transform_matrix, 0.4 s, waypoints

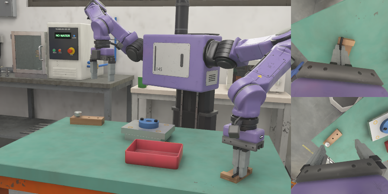R 391 -165 206, 0 0 -100, 0 100 0, 94. L 501 494 22, 0 0 -100, -8 -100 0, 6. Base. Camera 1257 768 360, -77 -62 -18, -63 78 2
right matrix: -1.000 -0.001 0.001 0.391 -0.001 1.000 0.002 -0.165 -0.001 0.002 -1.000 0.206; gripper: 0.094
left matrix: 0.997 -0.081 0.002 0.501 -0.081 -0.997 0.003 0.494 0.002 -0.003 -1.000 0.022; gripper: 0.006
base: 0.000 0.000 0.000

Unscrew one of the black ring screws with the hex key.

left matrix: 0.997 -0.076 0.002 0.500 -0.076 -0.997 -0.001 0.494 0.002 0.001 -1.000 0.051; gripper: 0.000
